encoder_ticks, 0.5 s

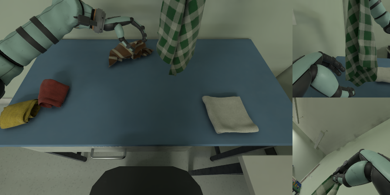R joints 85 44 -7 78 151 -75 -12, 518 -96 1351, 0 91 -42, 0 42 91, 0, tips 14 36 104, 18 42 105, 4 32 102. L joints 73 49 -47 85 141 -63 11, 543 26 1015, -41 -60 -69, -63 73 -26, 38, tips 12 -14 105, 18 -64 105, 4 -64 105. Torso joints 194. Base. Head 0 48. Camera 168 0 1298, 52 0 -86, 0 -100 0
3018,2551,1973,2931,3765,1200,1913,0,14,36,104,18,42,105,4,32,102,2884,2606,1516,3014,3655,1335,2170,38,12,-14,105,18,-64,105,4,-64,105,194,0,0,2048,2048,2595

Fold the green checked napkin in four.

3018,2551,1973,2931,3765,1199,1913,0,17,67,87,15,20,94,5,28,99,2851,2567,1551,2988,3708,1325,2314,38,12,-14,104,18,-64,105,4,-65,105,194,0,0,2048,2047,2595
